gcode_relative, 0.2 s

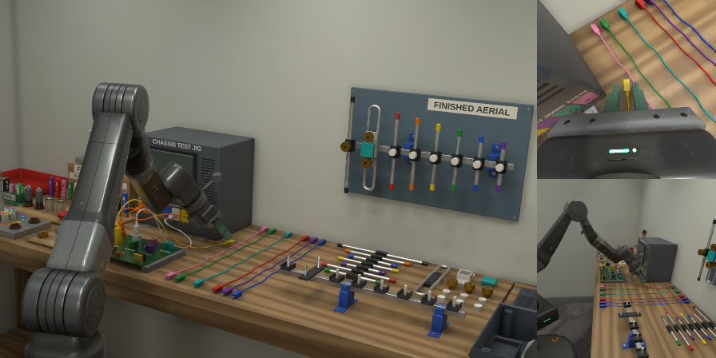R 469 548 36, 65 18 -74, 27 -96 0, 21. Base. Camera 99 -1245 644, 26 94 -24, 97 -25 4

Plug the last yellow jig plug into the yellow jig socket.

G91 G1 X7.7 Y2.5 Z-10.9
